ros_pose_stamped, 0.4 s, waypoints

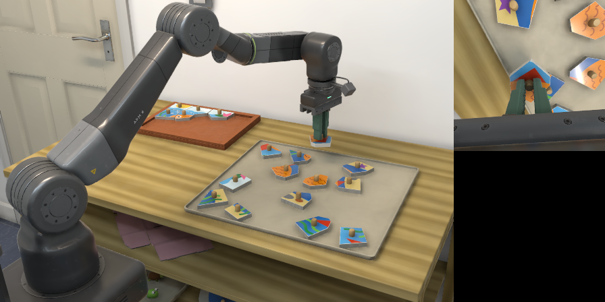R 712 -281 80, 0 0 -100, -96 27 0, 11. Base. Camera -525 -791 683, 76 49 -44, 52 -85 -5
pose: {position: {x: 0.7122, y: -0.2806, z: 0.0801}, orientation: {x: -0.605, y: 0.796, z: 0.001, w: 0.001}}
gripper: {position: 0.0112}
base: {forward: 0.0000, left: 0.0000, turn_left: 0.000}

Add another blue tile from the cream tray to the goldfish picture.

pose: {position: {x: 0.7313, y: -0.1783, z: 0.0861}, orientation: {x: -0.765, y: 0.644, z: 0.001, w: -0.001}}
gripper: {position: 0.0072}
base: {forward: 0.0001, left: -0.0001, turn_left: 0.000}
